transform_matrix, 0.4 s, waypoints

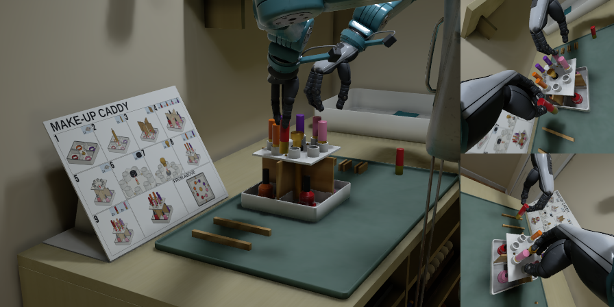R 397 -41 241, 0 1 -100, 68 73 1, 32, tips 16 23 125, 24 70 126, 7 70 126. L 418 134 240, 0 0 -100, -68 74 0, 12, tips 14 -35 125, 24 -64 126, 6 -60 125. Base. Camera -208 1301 562, 52 -80 -28, -84 -54 -2
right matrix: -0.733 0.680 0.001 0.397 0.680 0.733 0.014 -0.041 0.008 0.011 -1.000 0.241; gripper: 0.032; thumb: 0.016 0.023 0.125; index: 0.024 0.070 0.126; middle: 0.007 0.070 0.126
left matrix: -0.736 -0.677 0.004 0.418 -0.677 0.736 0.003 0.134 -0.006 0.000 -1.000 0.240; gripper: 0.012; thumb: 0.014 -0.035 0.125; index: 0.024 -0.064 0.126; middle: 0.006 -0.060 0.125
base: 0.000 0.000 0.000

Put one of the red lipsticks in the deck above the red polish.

right matrix: -0.548 0.837 0.003 0.367 0.837 0.548 0.007 -0.144 0.004 0.006 -1.000 0.213; thumb: 0.015 0.023 0.124; index: 0.023 0.071 0.126
left matrix: -0.868 -0.497 0.008 0.434 -0.497 0.868 -0.003 0.054 -0.006 -0.006 -1.000 0.231; gripper: 0.000; thumb: 0.015 -0.041 0.123; index: 0.023 -0.060 0.124; middle: 0.006 -0.059 0.124
